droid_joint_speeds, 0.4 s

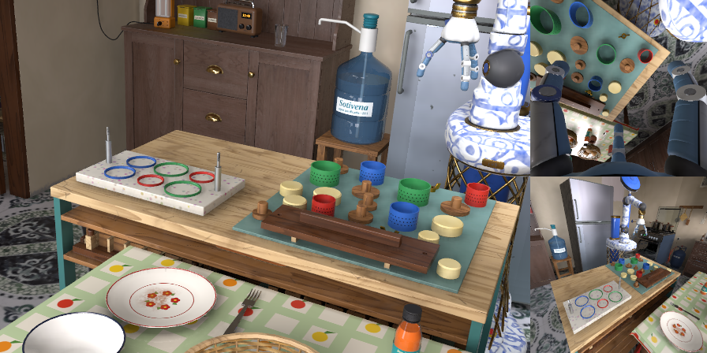R joints -31 -4 -43 111 -3 72 -101, 387 -85 349, 0 0 -100, 0 100 0, 142, tips 0 -82 147, 71 41 147, -71 41 147. Torso joints 566. Base. Camera 2035 165 698, -84 -38 -38, -43 90 6

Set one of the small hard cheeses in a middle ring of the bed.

[0.00, 0.00, 0.00, 0.00, 0.00, 0.00, 0.00, 0.00, 0.000, 0.000, 0.000, 0.000, 0.000, 0.000, 0.000, 0.000, 0.000, 0.000, 0.000, 0.022, -0.004]
